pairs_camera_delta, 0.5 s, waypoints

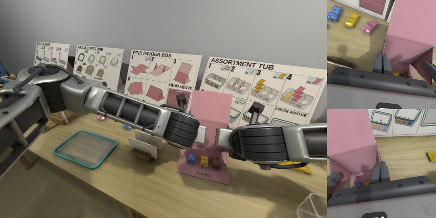R 213 101 435, 20 19 96, 96 15 -23, 2. L 78 82 466, 21 20 96, 96 15 -24, 2. Base. Camera 404, 0 -84 -54

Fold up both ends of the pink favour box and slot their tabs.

R: position x=-9 y=+49 z=-3 rotation rx=-1.7 ry=-0.3 rz=+0.3 grip=+2 | L: position x=-8 y=+49 z=-2 rotation rx=-1.7 ry=-0.4 rz=+0.8 grip=+2 | base forward=+0 left=+0 turn_left=+0.0
